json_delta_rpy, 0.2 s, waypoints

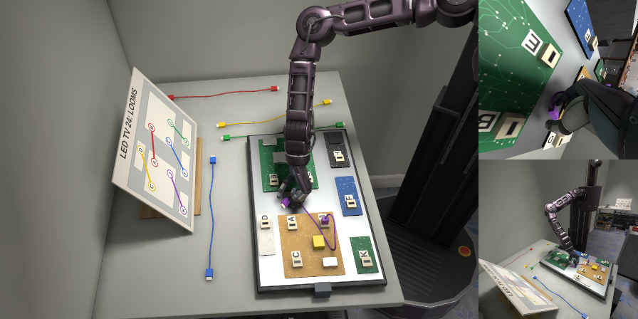R 446 -362 60, 62 -32 -71, -1 91 -42, 18, tips 12 18 105, 13 60 105, 5 36 62, -8 34 55, -18 33 51. Base. Camera 1019 -71 1040, -50 -38 -78, -55 83 -6

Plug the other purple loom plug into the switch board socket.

{"arm": {"position": {"x": -0.5, "y": -0.5, "z": -1.0}, "rotation": {"roll": 0.6, "pitch": 0.1, "yaw": -0.2}, "grip": 0.13, "thumb": {"thumb_x": 0.0, "thumb_y": 6.0, "thumb_z": 0.0}, "index": {"index_x": -0.1, "index_y": -3.7, "index_z": -0.2}, "middle": {"middle_x": 0.9, "middle_y": 0.1, "middle_z": -0.1}, "ring": {"ring_x": -0.1, "ring_y": -0.1, "ring_z": 0.3}, "little": {"little_x": 0.2, "little_y": 0.0, "little_z": 0.4}}, "base": {"forward": -0.1, "left": -0.1, "turn_left": 0.0}}
